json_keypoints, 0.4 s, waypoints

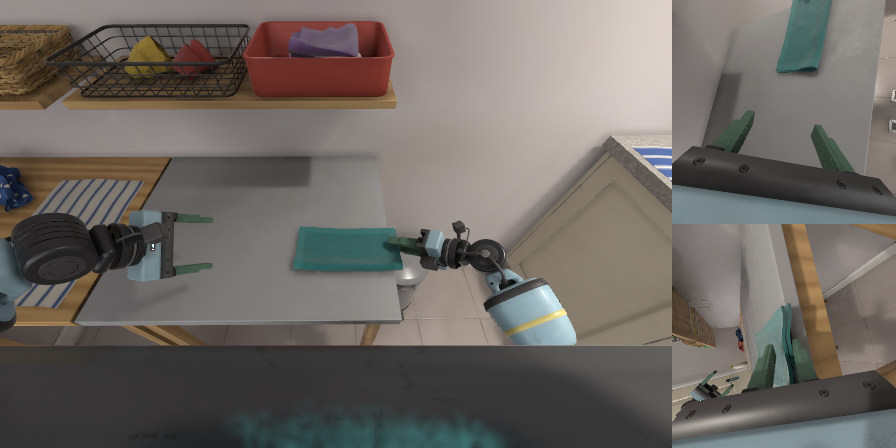R 501 -156 20, 45 78 -43, 0 -48 -88, 25. L 418 263 150, 52 -48 -71, -81 0 -58, 80. Base. Head 0 52. Camera 128 0 583, 62 0 -79, 0 -100 0
{"right": {"points": [446.6, -250.1, 70.8, 501.0, -145.4, 39.5, 500.9, -166.7, 0.1]}, "left": {"points": [356.0, 319.5, 235.8, 377.2, 262.3, 121.1, 458.5, 262.8, 179.5]}, "base": [0.0, 0.0, 0.000], "head": [0.000, 0.908]}

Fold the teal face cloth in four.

{"right": {"points": [446.2, -246.7, 75.6, 500.9, -143.2, 42.5, 501.1, -162.1, 7.5]}, "base": [0.1, 0.1, 0.000], "head": [0.000, 0.906]}
